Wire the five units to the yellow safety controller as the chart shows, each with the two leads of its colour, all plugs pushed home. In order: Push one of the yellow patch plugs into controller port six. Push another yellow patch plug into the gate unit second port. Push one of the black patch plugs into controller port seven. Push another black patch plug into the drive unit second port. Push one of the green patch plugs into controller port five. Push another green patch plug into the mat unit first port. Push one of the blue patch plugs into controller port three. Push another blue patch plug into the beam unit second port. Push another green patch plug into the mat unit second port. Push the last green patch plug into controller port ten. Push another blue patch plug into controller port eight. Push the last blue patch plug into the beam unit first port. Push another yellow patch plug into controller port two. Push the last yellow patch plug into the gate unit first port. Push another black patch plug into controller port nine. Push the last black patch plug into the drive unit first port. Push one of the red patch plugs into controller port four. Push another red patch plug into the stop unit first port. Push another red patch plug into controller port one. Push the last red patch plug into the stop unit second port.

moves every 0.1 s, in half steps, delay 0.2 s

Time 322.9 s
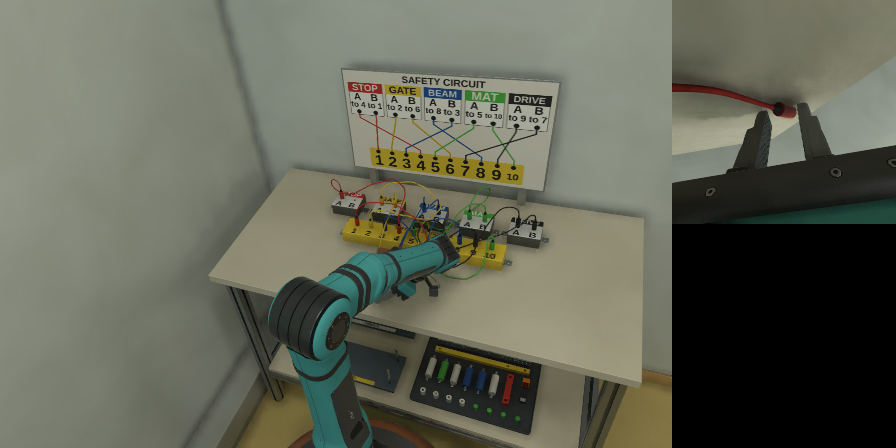C541 R488785500424564504494500400028

hold
R498498498500500500472
hold
hold
R500498498
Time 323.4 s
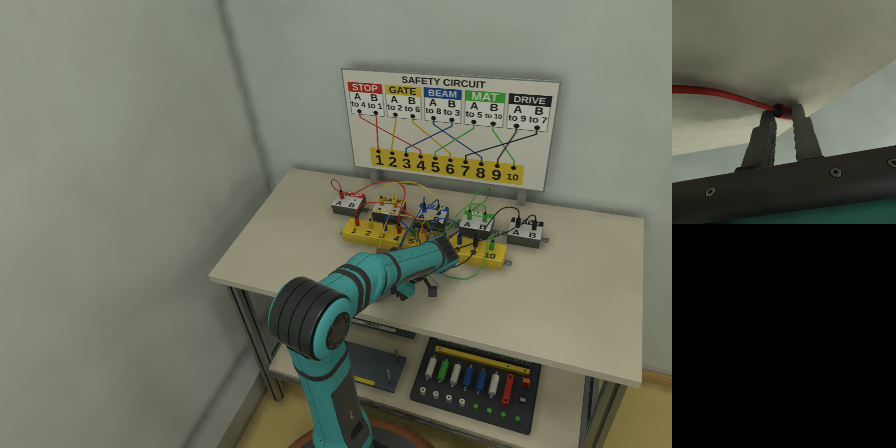C541 R488785500423564505494500400013

hold
R500494498
R500486498
R500470498
R500454498
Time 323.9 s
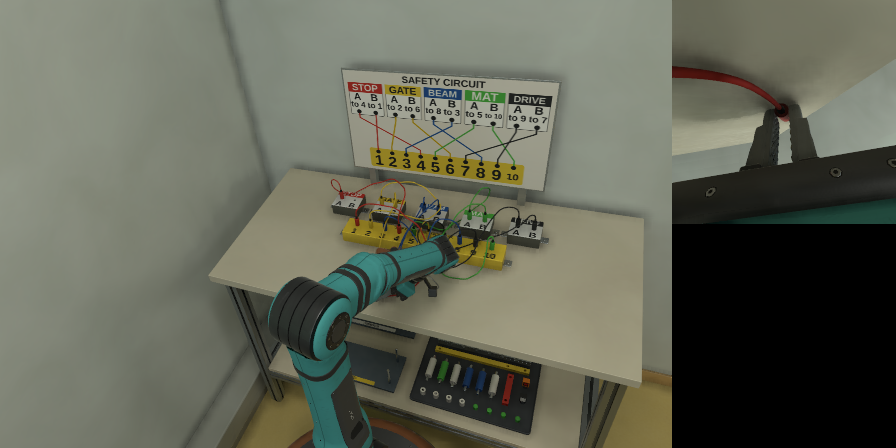C541 R488785500423564504494500400013

R498440498
R498430498
R498422498
R500416500
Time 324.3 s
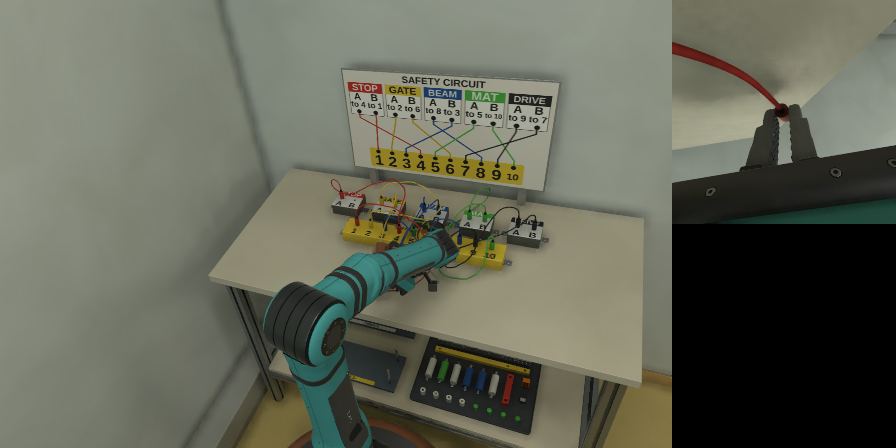C541 R488780500424564505494500400013

R498408500
R498402506500498498500
R495400522499494490500
R493402547501486480500
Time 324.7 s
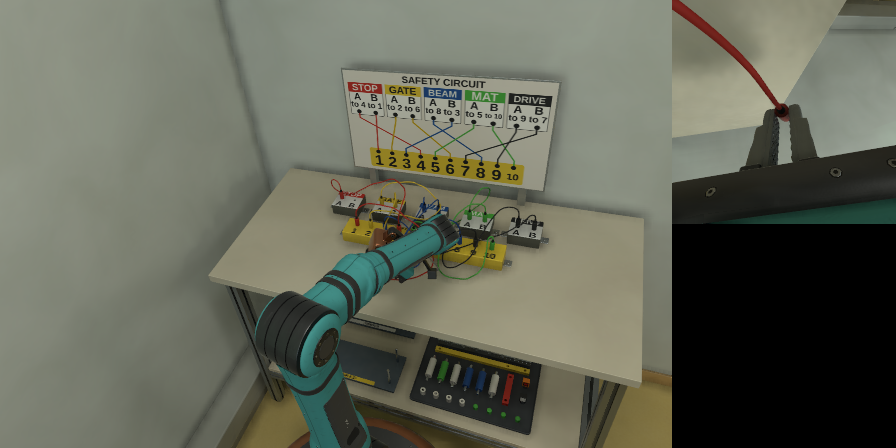C541 R488767500424564505494500400013

R488418585502476464500
R486434619502466450500
R484458646506458438500
R483474663511454432500
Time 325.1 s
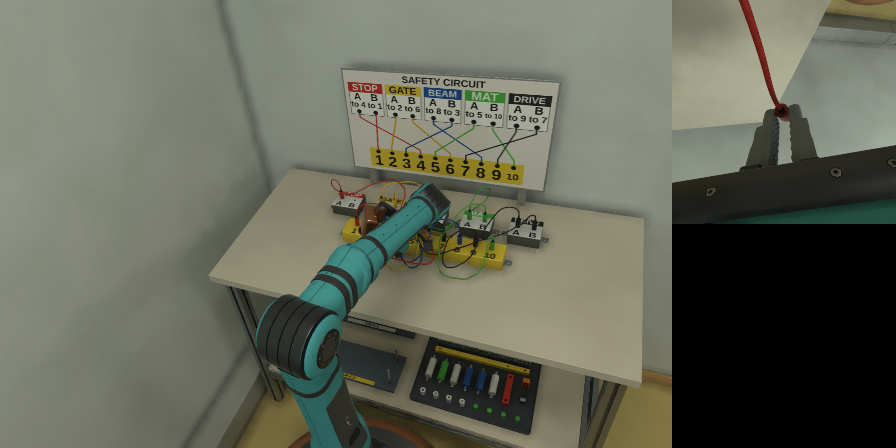C541 R488753506430571500500500400013

R480486669518452429500
R479492673522452429500
R479496674527450430500
R480498674531450432500
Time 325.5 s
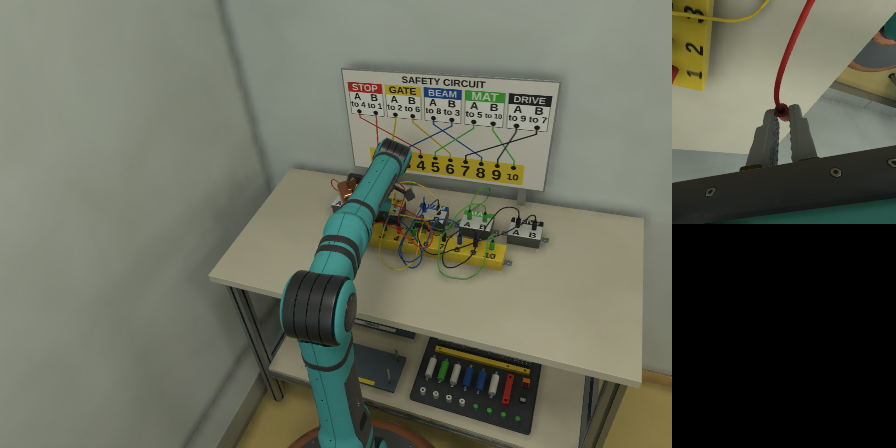C541 R485748529459590490523499403013

R481498675536450433500
R480498673541450435500
R481498674545450438500
R482502671549450441500
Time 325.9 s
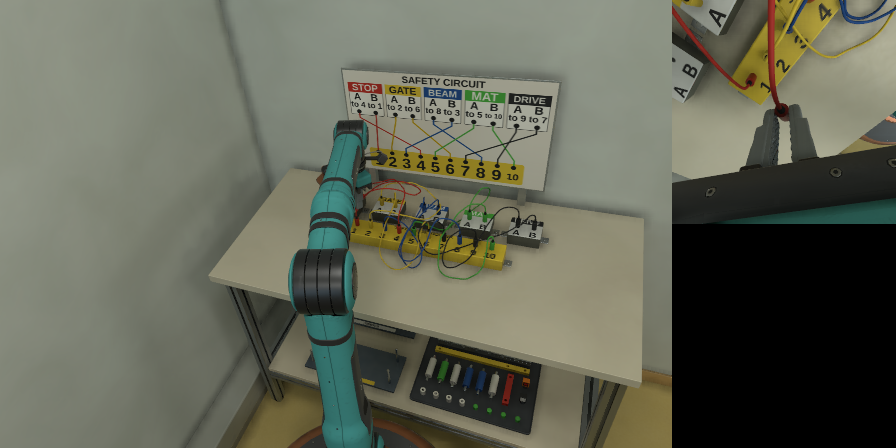C541 R482748559500600500551499414013

R484512661553450444500
R485528646554452451500
R489548613550458459500
R492566579542464469500
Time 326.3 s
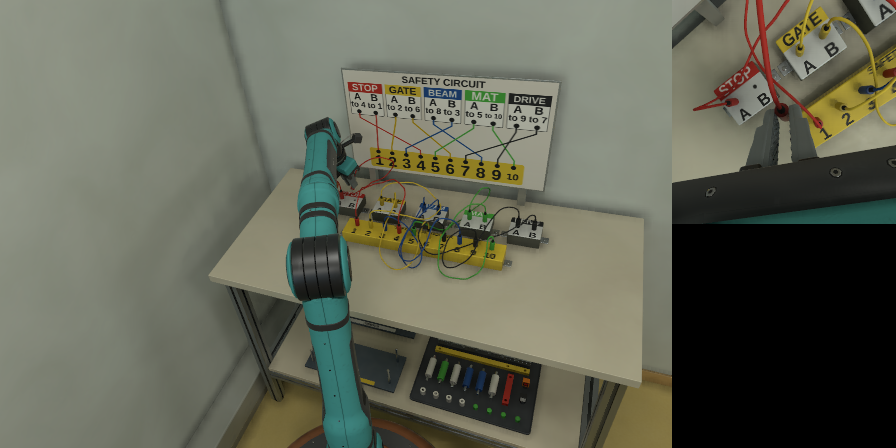C541 R479748583525594523569500427013

R496572542529474479500
R499568518519484488500
R501552504
R503534498
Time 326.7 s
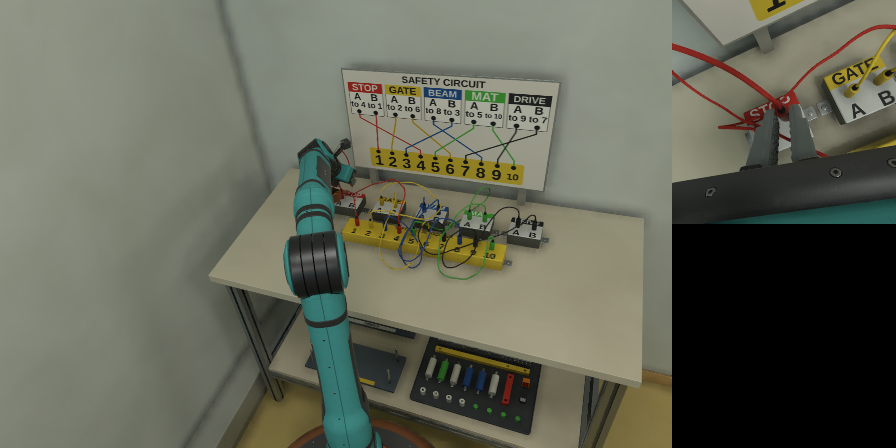C541 R478757598535580550582500443012

R502516496
hold
hold
hold
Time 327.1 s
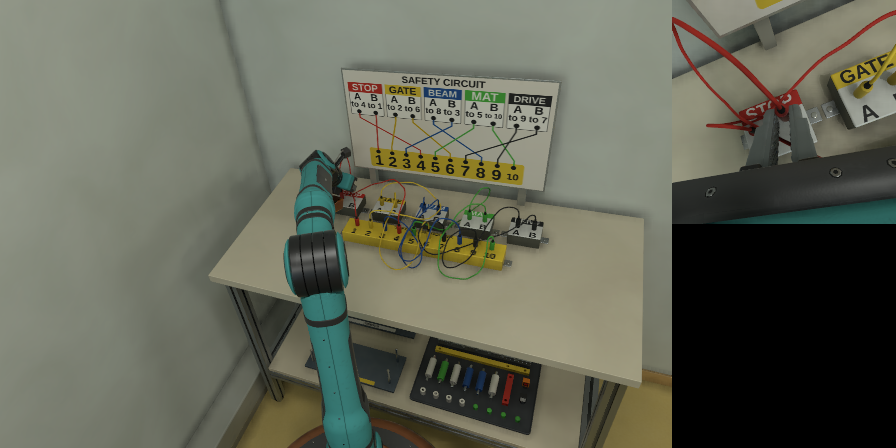C541 R478764599535577554584500445012

hold
hold
hold
R504498495
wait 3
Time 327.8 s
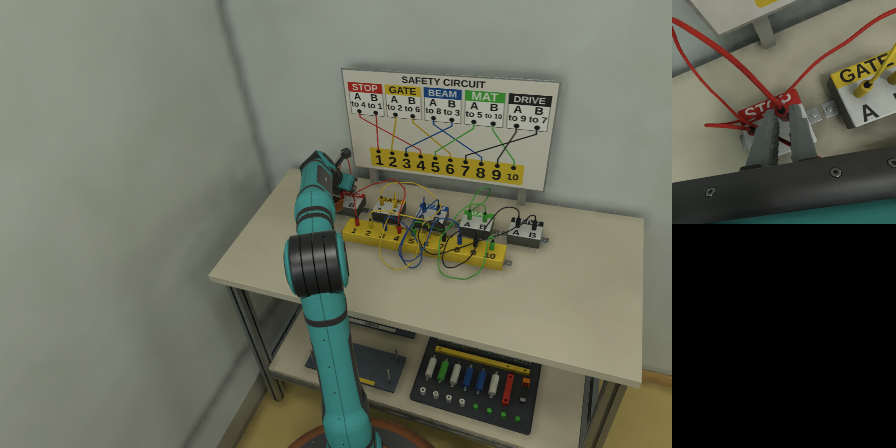C541 R478764599535577554584500445012

hold
R502510499
R502524499
R502534499
R502534499
R502528499
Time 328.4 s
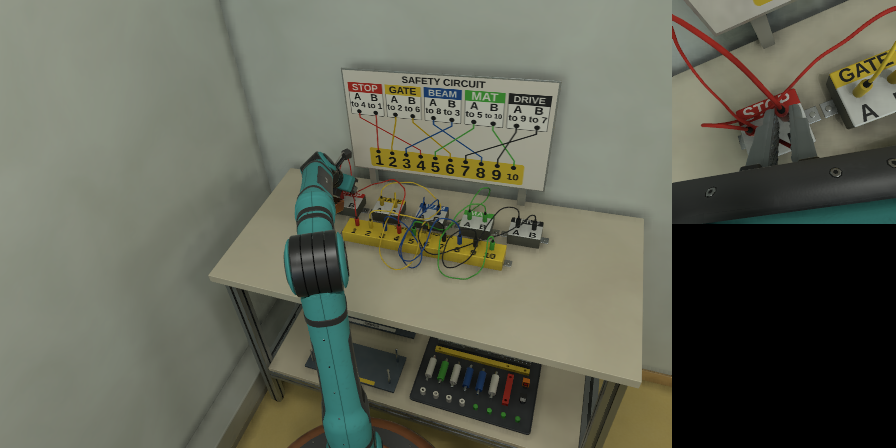C541 R478766599535577554584500445012

R501524497
R501526497
R501526497
R501526497
